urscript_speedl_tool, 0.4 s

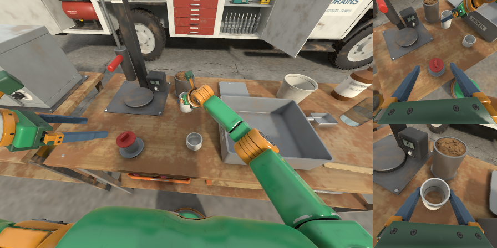R 1 405 467, -23 67 71, 95 -1 32, 69. L -262 277 204, 33 76 56, 86 1 -51, 80. Camera 492, 0 79 61, 100 0 0

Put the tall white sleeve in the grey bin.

speedl(in_tool([0.142, 0.043, -0.161, -0.12, 0.01, 0.09]), a=5) # right
rq_move(66) # right
speedl(in_tool([-0.001, -0.001, 0.000, 0.00, 0.00, 0.00]), a=5) # left
rq_move(0) # left
